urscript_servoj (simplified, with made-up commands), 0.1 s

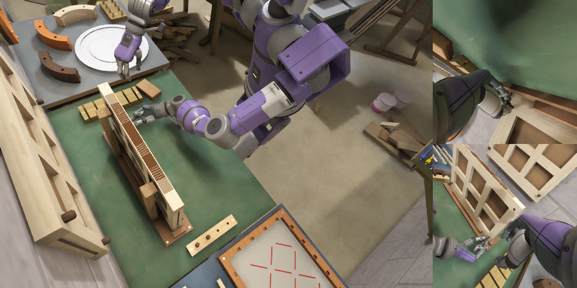R joints 81 65 -68 120 69 -59 20, 458 -181 251, 0 0 -100, 81 58 0, 44, tips 15 17 124, 24 76 125, 7 76 125, -10 40 66. L joints 65 2 -107 72 -26 -60 -14, 515 -103 53, 98 20 -2, -15 77 61, 7, tips 14 -34 124, 24 -56 126, 7 -56 126, -11 -43 56. Torso joints 496. Base. Camera 558 517 927, -33 -40 -85, -89 42 15
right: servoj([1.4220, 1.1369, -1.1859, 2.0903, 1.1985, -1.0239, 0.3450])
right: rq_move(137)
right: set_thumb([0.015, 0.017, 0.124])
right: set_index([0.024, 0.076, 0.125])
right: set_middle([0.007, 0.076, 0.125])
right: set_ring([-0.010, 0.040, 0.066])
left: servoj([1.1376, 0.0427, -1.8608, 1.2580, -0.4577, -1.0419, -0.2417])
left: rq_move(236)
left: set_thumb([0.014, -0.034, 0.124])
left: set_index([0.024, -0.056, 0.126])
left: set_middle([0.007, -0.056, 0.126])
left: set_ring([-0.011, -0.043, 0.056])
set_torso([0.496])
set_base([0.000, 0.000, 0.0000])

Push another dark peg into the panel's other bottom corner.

right: rq_move(136)
right: set_index([0.024, 0.077, 0.125])
right: set_ring([-0.010, 0.041, 0.065])
left: servoj([1.1395, 0.0433, -1.8594, 1.2533, -0.4570, -1.0349, -0.2409])
left: rq_move(255)
left: set_thumb([0.016, -0.040, 0.122])
left: set_index([0.023, -0.050, 0.124])
left: set_middle([0.006, -0.054, 0.125])
left: set_ring([-0.011, -0.043, 0.057])
set_base([0.000, 0.000, -0.0002])
